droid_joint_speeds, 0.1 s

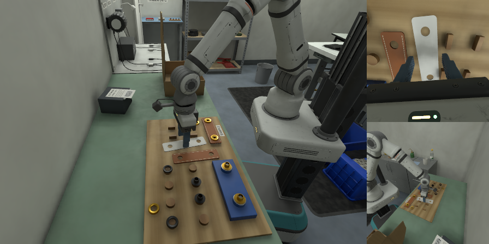R joints -37 30 108 1 43 11, 468 304 39, -1 0 -100, 43 -90 -1, 54. Torso joints 410. Camera 396 825 501, 11 -80 -60, -99 -16 3

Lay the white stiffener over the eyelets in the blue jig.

[0.00, 0.07, 0.02, 0.00, -0.09, 0.00, 0.51, 0.000]
